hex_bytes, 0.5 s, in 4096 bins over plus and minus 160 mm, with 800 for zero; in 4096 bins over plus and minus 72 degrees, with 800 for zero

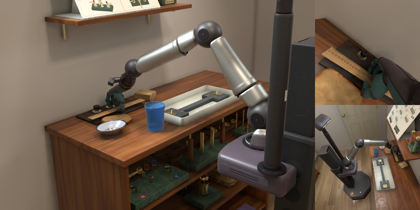R -198 622 1663, 0 100 0, -72 0 69, 17, tips 17 25 107, 17 69 108, 7 44 74, -10 41 66, -21 39 59. Base. Camera 642, -1 34 94, 100 3 0

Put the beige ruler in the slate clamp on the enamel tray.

800800800800800800F9F7FD7E87EF8007DB7ED7F98007D28028067D58057FE7E2800800800
